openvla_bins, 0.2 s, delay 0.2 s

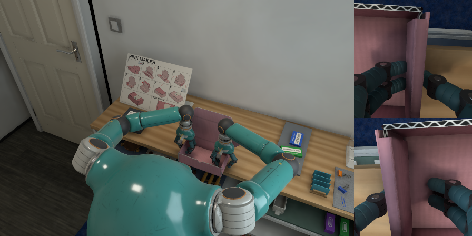R 220 215 1356, 5 77 64, -91 -23 35, 38, tips 0 -29 145, 12 26 146, -12 26 146. L 40 154 1414, 0 76 65, -90 -28 33, 10, tips 0 13 143, 12 -14 145, -12 -14 145. Base. Camera 1890, -1 -76 -65

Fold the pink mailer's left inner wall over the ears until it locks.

128 128 128 128 128 128 88 128 128 128 128 129 129 128 130 129 127 128 128 128 128 128 0 128 127 128 128 129 128 128 130 128 128 128 128
